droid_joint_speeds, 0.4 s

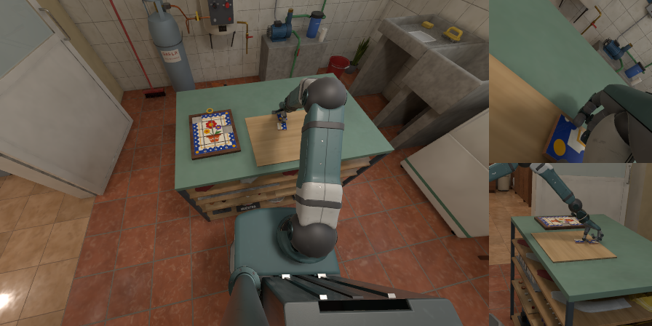R joints 6 52 84 6 -8, 732 -64 11, 0 -8 -100, 100 0 0, 30, tips 13 16 108, 16 78 110, 6 43 72. Torso joints 608. Base. Camera 6 172 723, 50 -1 -87, -2 -100 0

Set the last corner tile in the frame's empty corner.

[0.03, 0.00, 0.03, -0.04, 0.65, 0.73, 0.003, 0.005, 0.000, 0.000, 0.000, 0.000, 0.000, 0.000, 0.002, 0.000, 0.000, 0.000, 0.000]
